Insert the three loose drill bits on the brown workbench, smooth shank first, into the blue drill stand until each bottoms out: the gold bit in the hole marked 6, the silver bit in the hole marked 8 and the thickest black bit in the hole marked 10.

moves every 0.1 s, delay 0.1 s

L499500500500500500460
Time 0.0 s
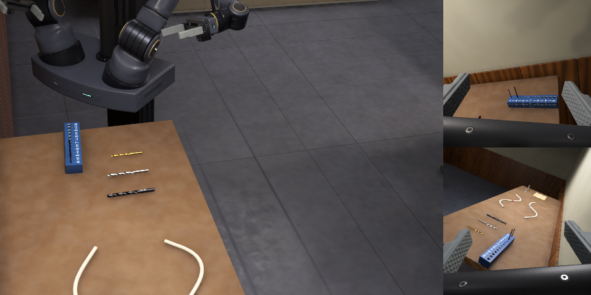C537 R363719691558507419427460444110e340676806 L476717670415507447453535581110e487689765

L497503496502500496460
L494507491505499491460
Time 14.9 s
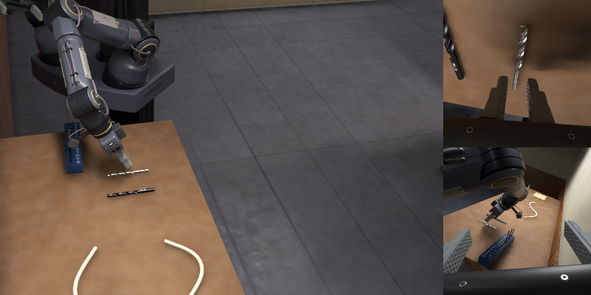C537 R363719691558507419427460444110e340676806 L452788602548587509468508595022e400707665

L501507501505502500500
L500503501501501500500
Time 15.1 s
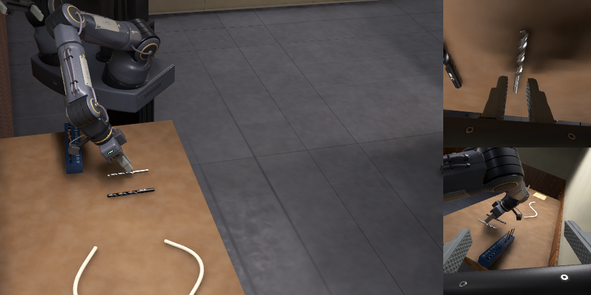C537 R363719691558507419427460444110e340676806 L452791601549586515470501595022e401711662

hold
hold
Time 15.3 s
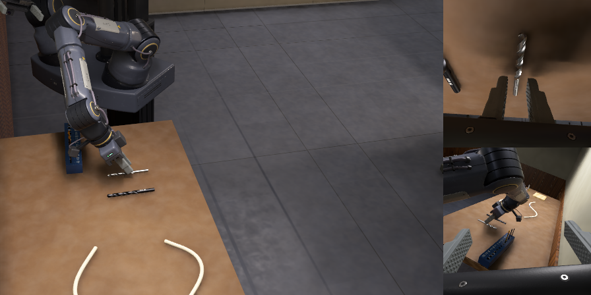C537 R363719691558507419427460444110e340676806 L452792601549586515471500596022e401711661

L500503501
L500507500
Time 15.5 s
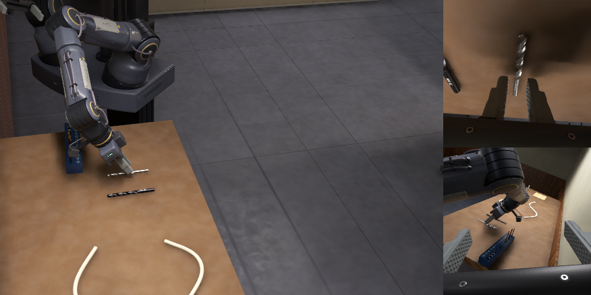C537 R363719691558507419427460444110e340676806 L452792601549586515471500596022e401711661

L500508500
L500506500
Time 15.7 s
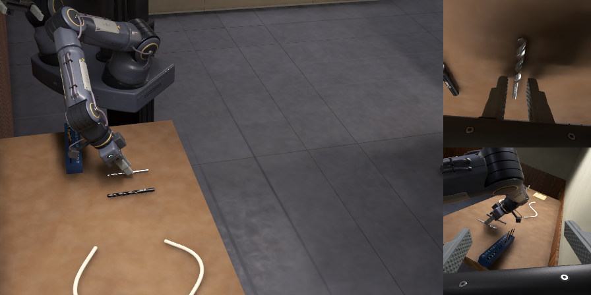C537 R363719691558507419427460444110e340676806 L452793601549586515471500596022e401712661

L500503501
hold
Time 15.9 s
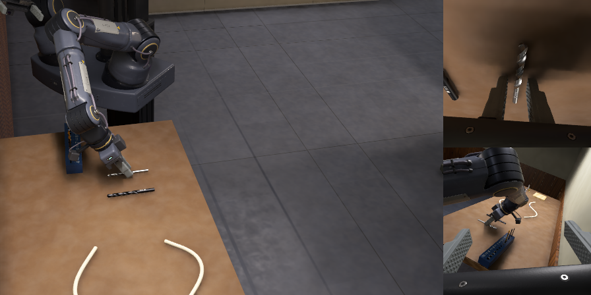C537 R363719691558507419427460444110e340676806 L452795601549586515471500596022e401713661

L500500501500500500478
hold
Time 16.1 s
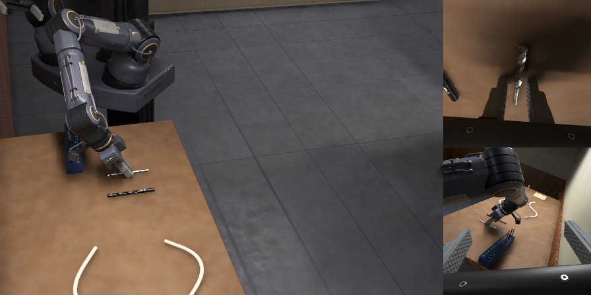C537 R363719691558507419427460444110e340676806 L452795601549586515471500596022e401713661

hold
hold
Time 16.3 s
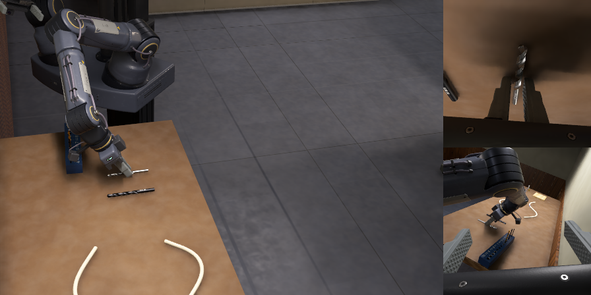C537 R363719691558507419427460444110e340676806 L452795601549586515471500596008e401713661

hold
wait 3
L501492501498499500500
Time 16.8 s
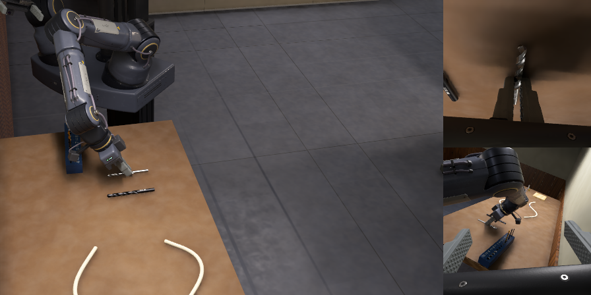C537 R363719691558507419427460444110e340676806 L452795601549586515471500596007e401713661

L500484502494498500500
L497480504489496500500
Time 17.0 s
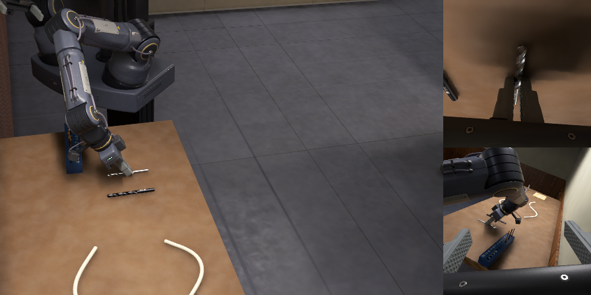C537 R363719691558507419427460444110e340676806 L452794601549586515470501595007e401712661

L494480506485494501500
L492481507482493501500
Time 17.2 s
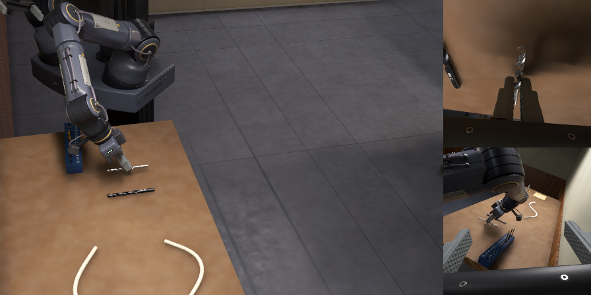C537 R363719691558507419427460444110e340676806 L451790602548587509467508594007e399708665

L490482508482494501500
L488483510483494503500
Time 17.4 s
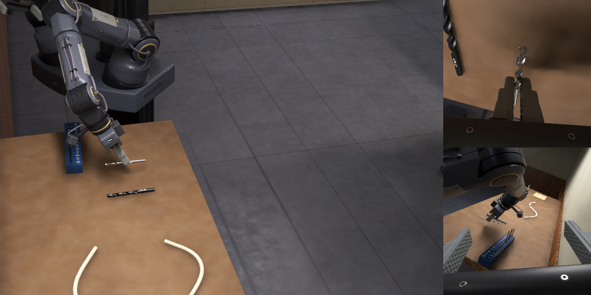C537 R363719691558507419427460444110e340676806 L450786603547588500462521590007e397704671

L486483511483495504500
L484483512483495506500
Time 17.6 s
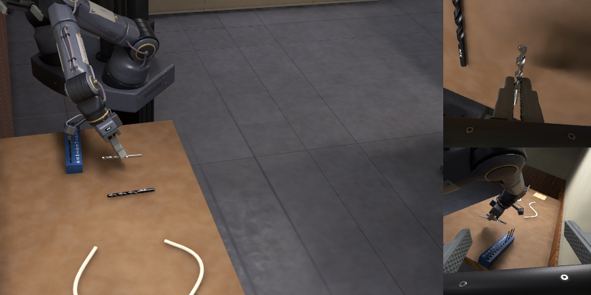C537 R363719691558507419427460444110e340676806 L447782605545588490458531585007e394700678

L482485513484495507500
L481486514485494509500
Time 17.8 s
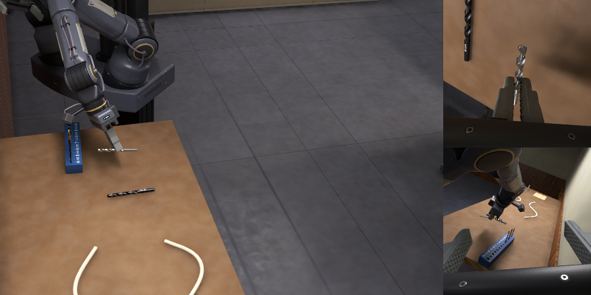C537 R363719691558507419427460444110e340676806 L443779608542588480453540579007e392695686

L479486515486494511500
L479488515487494512500
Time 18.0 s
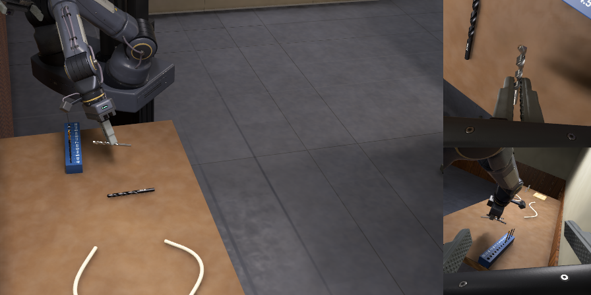C537 R362719691558507419427460444110e340676806 L439776611537588471447546571007e392691694

L479489515488494512500
L479489514488494512500
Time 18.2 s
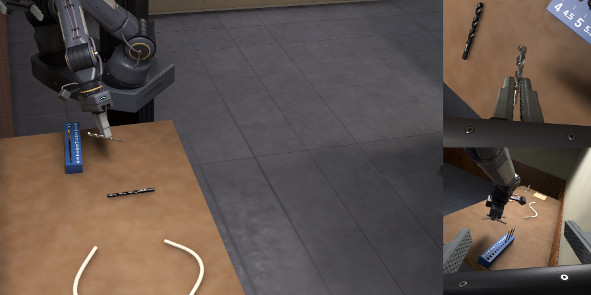C537 R363719691558507419427460444110e340676806 L434773614531588464440547564007e392688702

L479489514488494512500
L478490515487493512500
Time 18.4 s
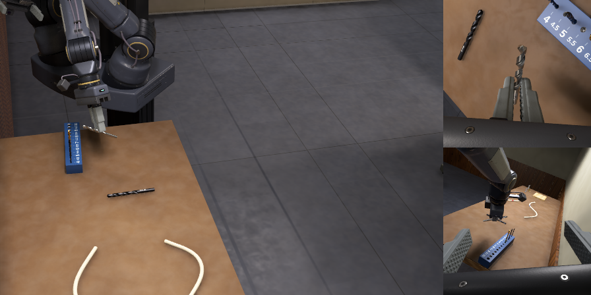C537 R362719691558507419427460444110e340676806 L429771617524587457432547557007e394685709

L479491514487493512500
L479491514487494513500
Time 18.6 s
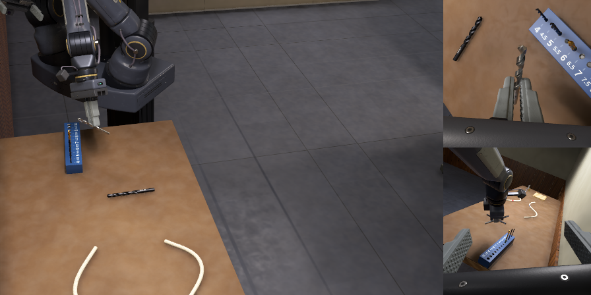C537 R362719691558507419427460444110e340676806 L424768620519584450425546549007e394683717

L480492514488495513500
L480494513489495513500
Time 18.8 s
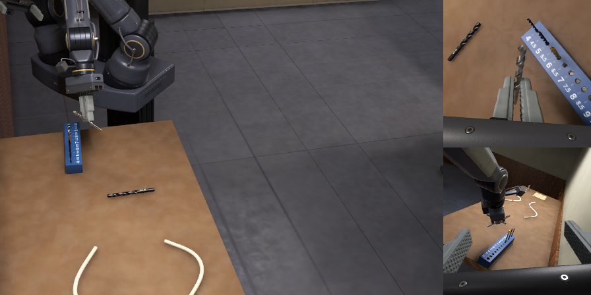C537 R362719691558507419427460444110e340676806 L419767623513581442419542541007e396682724

L480496512489495514500
L482498511488495514500
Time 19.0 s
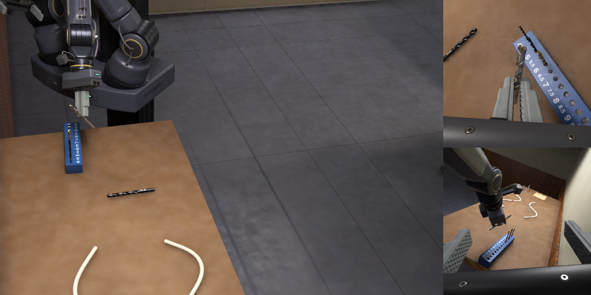C537 R362719691558507419427460444110e340676806 L415765626508576436413537534007e399681730

L484500510489495514500
L487503508490496515500
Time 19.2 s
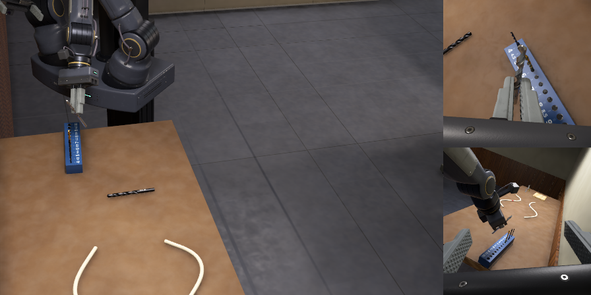C537 R362719691558507419427460444110e340676806 L411765629502571430409530527007e403678734

L490506507490497515500
L492506505490497515500e553481453
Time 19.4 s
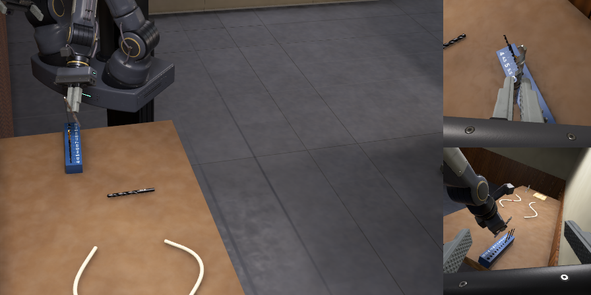C537 R362719692558507419427460444110e340676806 L407766631497565424405522522007e414672730

L492505503490497515500
L494508502493498512500e507501465
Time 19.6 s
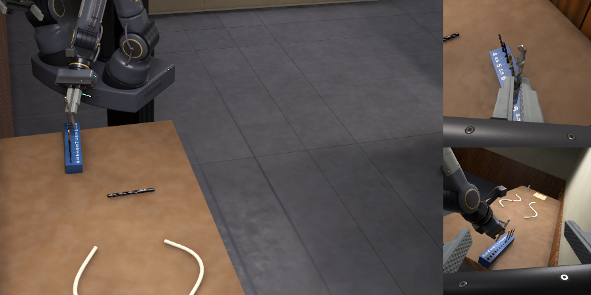C537 R363719691558507419427460444110e340676806 L406767632492559420402512518007e426667719

L497512501496499508500e499504468
L499510501498500504500e497504478
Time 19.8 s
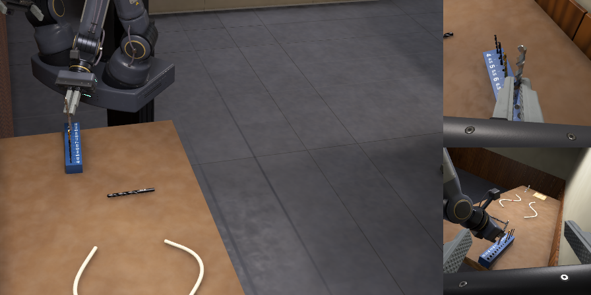C537 R363719691558507419427460444110e340676806 L404769632488553416401503516007e428668712

L500506501e498503487
L501502501
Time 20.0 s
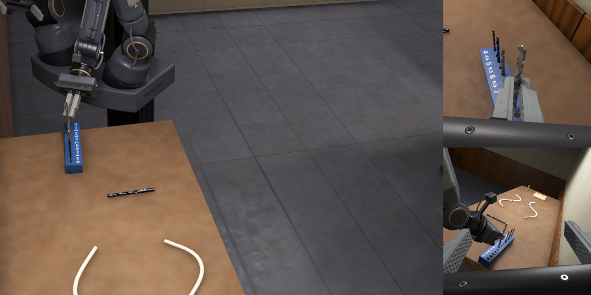C537 R362719691558507419427460444110e340676806 L404771632487551415401500516007e427669706

hold
L501500500
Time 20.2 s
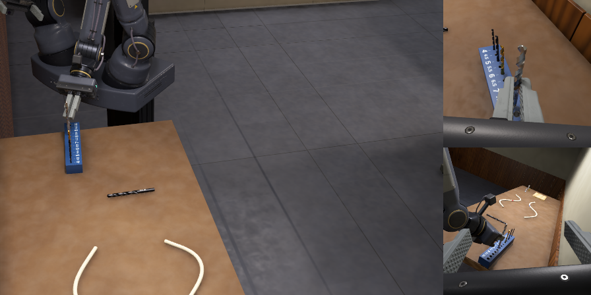C537 R363719691558507419427460444110e339675805 L404772632486551415401500516007e427669705

hold
hold
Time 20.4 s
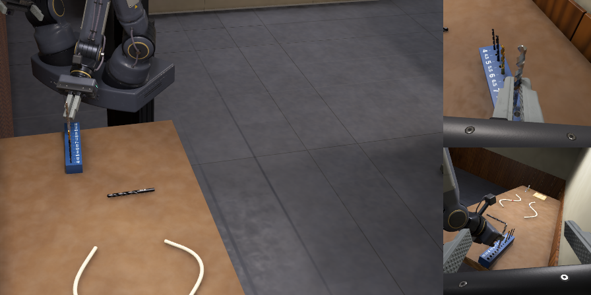C537 R363719691558507419427460444110e339675805 L404772632486551415401500516007e427669705

L501502501
L501505500e498503492
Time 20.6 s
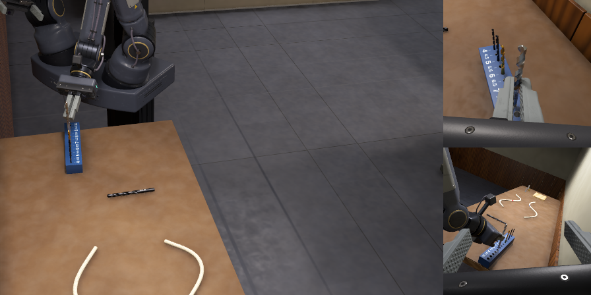C537 R363719691558507419427460444110e340675805 L404772632486551415401500516007e427669705

L500505500e499503489
L500504500e500502491
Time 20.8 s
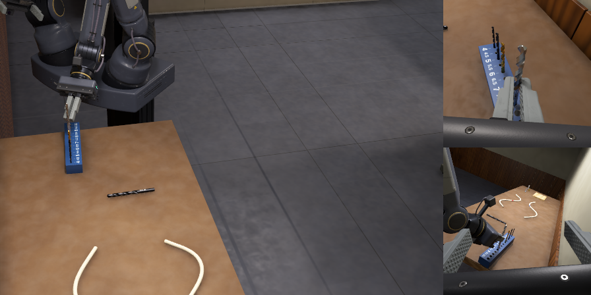C537 R362719691558507419427460444110e340676806 L404774632487551415401500516007e426669703

L501504501e500502492
L501504501e500503492
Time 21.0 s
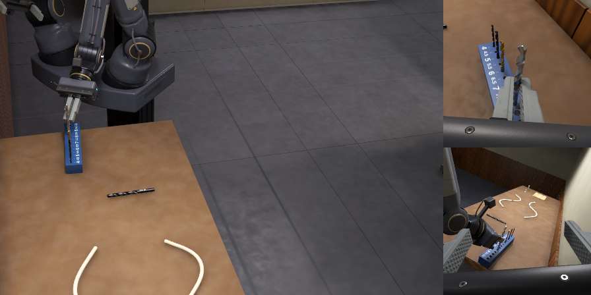C537 R363719691558507419427460444110e339675805 L404775632487551415401500516007e426670701

hold
hold
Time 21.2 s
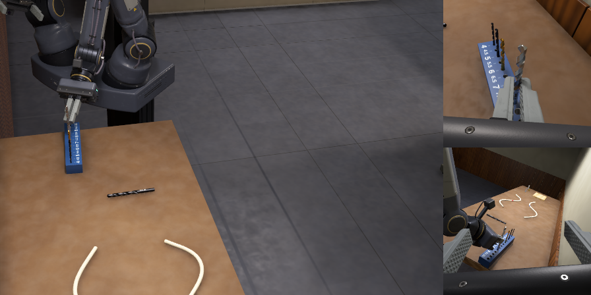C537 R363719691558507419427460444110e340676806 L404776632486551415401500516007e426670699

hold
L501504500
